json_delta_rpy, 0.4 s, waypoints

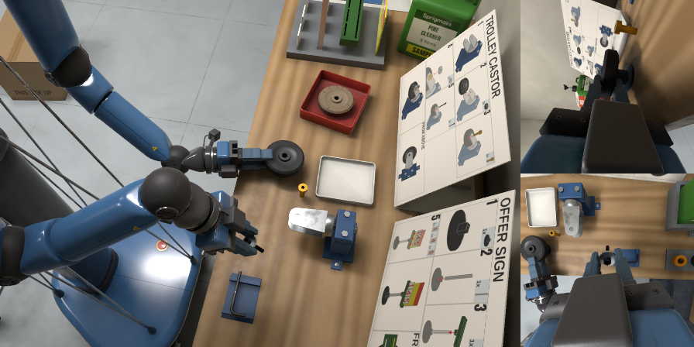R 512 -65 200, 49 9 -87, 18 -98 0, 29. L 490 211 48, 96 26 -7, -7 -2 -100, 24. Base. Camera 615 -342 962, -13 48 -87, 98 21 -3

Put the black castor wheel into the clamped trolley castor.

{"right": {"position": {"x": -0.2, "y": -0.1, "z": 0.2}, "grip": 0.00}, "left": {"position": {"x": -0.5, "y": -10.9, "z": 17.1}, "rotation": {"roll": 0.7, "pitch": -3.1, "yaw": -0.5}, "grip": 0.00}, "base": {"forward": -0.1, "left": -0.1, "turn_left": 0.0}}
